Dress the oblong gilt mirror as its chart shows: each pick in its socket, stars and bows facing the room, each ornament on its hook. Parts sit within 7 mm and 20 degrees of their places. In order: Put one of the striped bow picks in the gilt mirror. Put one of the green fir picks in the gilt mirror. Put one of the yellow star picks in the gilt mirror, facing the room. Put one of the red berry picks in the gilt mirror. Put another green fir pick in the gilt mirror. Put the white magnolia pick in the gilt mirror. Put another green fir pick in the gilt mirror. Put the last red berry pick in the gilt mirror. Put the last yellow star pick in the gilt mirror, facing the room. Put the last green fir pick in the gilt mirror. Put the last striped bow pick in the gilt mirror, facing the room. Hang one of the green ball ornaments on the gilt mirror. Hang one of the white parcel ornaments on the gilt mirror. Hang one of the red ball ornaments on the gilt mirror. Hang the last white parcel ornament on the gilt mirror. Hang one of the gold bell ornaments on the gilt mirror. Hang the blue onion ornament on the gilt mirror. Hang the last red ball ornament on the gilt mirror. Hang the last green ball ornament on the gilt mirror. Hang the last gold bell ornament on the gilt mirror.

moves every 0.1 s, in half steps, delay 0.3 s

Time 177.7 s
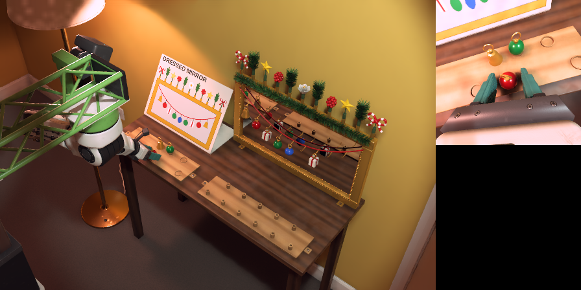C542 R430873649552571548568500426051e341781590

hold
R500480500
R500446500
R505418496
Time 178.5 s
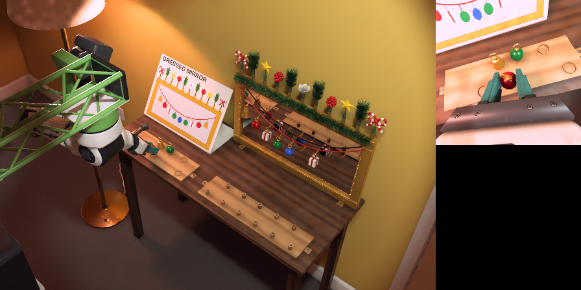C542 R432858647552571548568500426033e338772590

R604470443500492500500e546596505
R607478440502492499500e564596516
R607480440500494500500e582590525
R607480440500494500500
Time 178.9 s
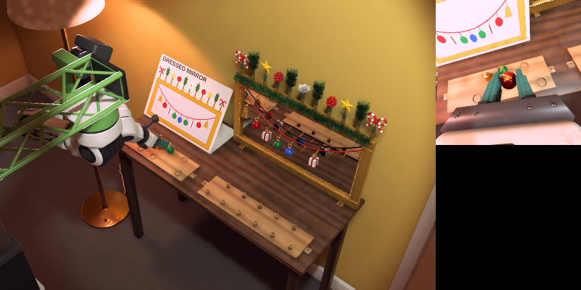C542 R450847637550571550571500429033e343786589

R608480439500492500500
R608480439501492502500e620574529
R607482440501492502500e629570521
R607482440502494499500e635558516
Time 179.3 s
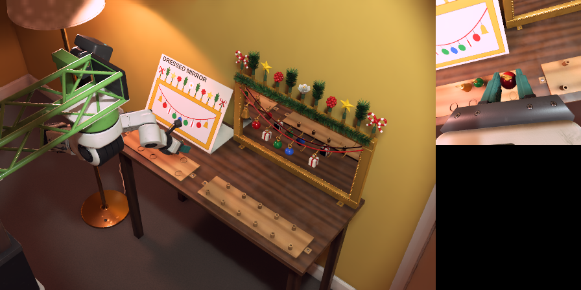C542 R474843624548571552574499433033e362803595

R607480440502494499500e638548511
R605478439500494500500e644538503
R607480437500492500500e645526497
R608482439502492499500e644512493
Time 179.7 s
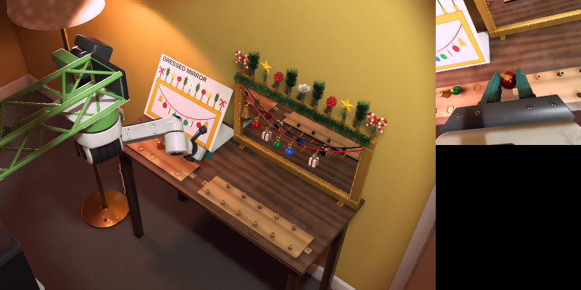C542 R497839611545571555577500437033e391816599

R608480439502494499500e640500488
R607480437502494499500e637490485
R607480437500494500500e635480479
R608478439500496500500
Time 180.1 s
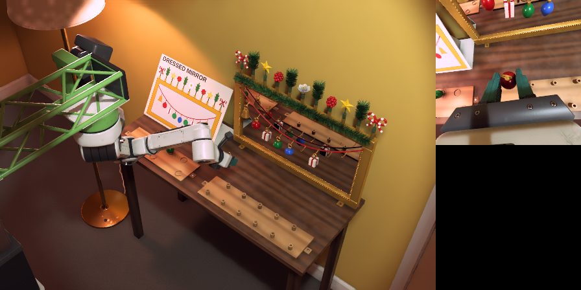C542 R519835599541571557581500441033e422819598

R608478439502496499500
R608478439502494499500
R608478439502494499500
R596480446500496497500
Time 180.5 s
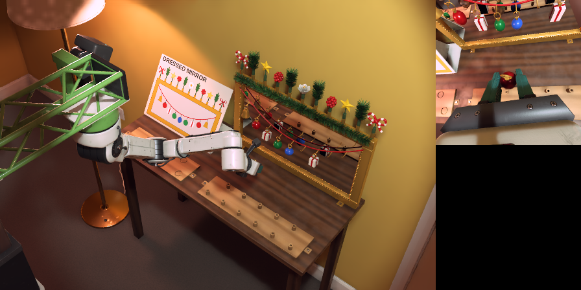C542 R540831587538571559583501445033e451813592

R574484457500498497500
R546490477
R521494490
hold
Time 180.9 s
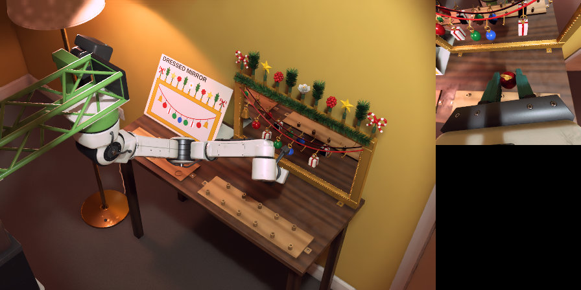C542 R561828575536571561586500449033e471804582

R501498502500500500500
hold
hold
B502498500
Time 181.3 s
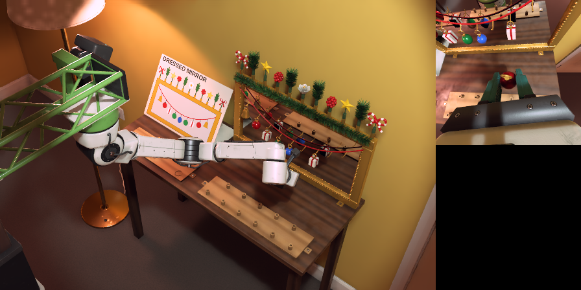C542 R565827572536571561586500449033e474803580

B509491500
R500500500 B518483500
B523478500
B524477500
